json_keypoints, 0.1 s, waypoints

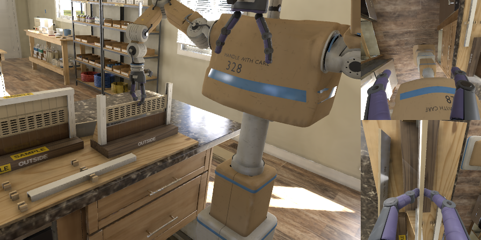R 138 -523 202, -1 7 -100, 0 100 7, 1, tips 0 -8 144, 0 9 146. L 277 64 524, 0 0 -100, 0 -100 0, 126, tips 0 75 146, 0 -74 147. Base. Camera 912 450 614, -69 -63 -37, -69 72 8
{"right": {"points": [138.9, -531.2, 321.3, 137.8, -533.6, 200.8, 137.8, -513.0, 202.2], "thumb": [0.0, -8.4, 144.3], "index": [0.0, 9.0, 145.6]}, "left": {"points": [277.2, 63.6, 643.7, 276.9, -9.3, 523.6, 276.9, 136.8, 523.8], "thumb": [0.0, 74.6, 146.0], "index": [0.0, -74.0, 146.6]}, "base": [0.0, 0.0, 0.000]}

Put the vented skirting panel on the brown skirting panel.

{"right": {"points": [138.6, -530.7, 304.3, 137.9, -533.4, 183.9, 137.9, -513.5, 185.1], "thumb": [0.0, 20.2, 125.8], "index": [0.0, -34.4, 111.1]}, "left": {"points": [277.0, 64.0, 643.9, 276.9, -9.0, 523.8, 276.8, 137.1, 523.9]}, "base": [-0.4, -0.4, 0.000]}
